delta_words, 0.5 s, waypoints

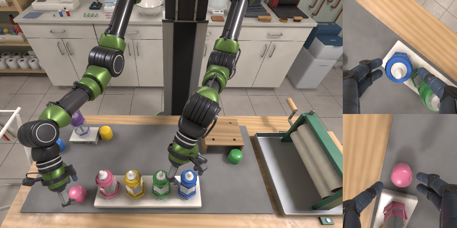R -319 647 232, 0 100 0, -36 0 93, 59, tips 0 -38 145, 12 38 146, -12 38 146. L 62 580 252, 18 96 -19, -84 5 -55, 63, tips 0 41 146, 12 -39 146, -12 -39 147. Base. Camera 734, 1 75 66, 100 -2 0

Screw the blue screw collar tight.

R right 0 open 1t500500500i500500500 L right 3 down 6 near 3 tipaway 8 ccw 27 tipleft 13 close 15t500488498i500509499m500509499
